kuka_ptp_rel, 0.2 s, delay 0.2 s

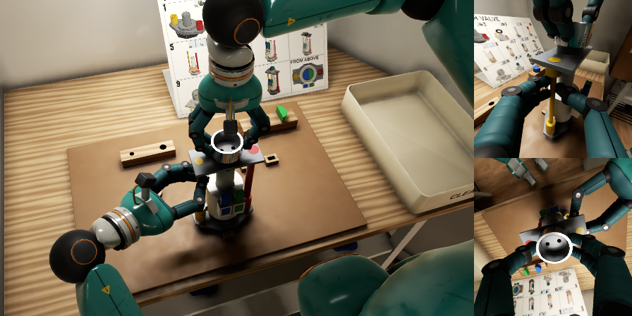R joints 101 54 -73 105 -78 92 -155, 433 -112 256, 0 -2 -100, 67 74 -1, 45, tips 0 -31 145, 12 31 146, -12 31 146. L joints 35 -3 2 94 -108 86 -150, 457 -64 177, 4 -98 -21, -100 -4 0, 2, tips 0 10 145, 12 -9 147, -12 -10 147. Torso joints 478. Base. Camera 145 207 770, 39 -47 -79, -72 -69 6

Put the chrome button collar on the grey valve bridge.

R: PTP_REL {A1 0.19, A2 0.02, A3 -0.23, A4 -0.07, A5 0.16, A6 -0.15, A7 5.41}
R: GRIP(29.8)
L: GRIP(0.0)
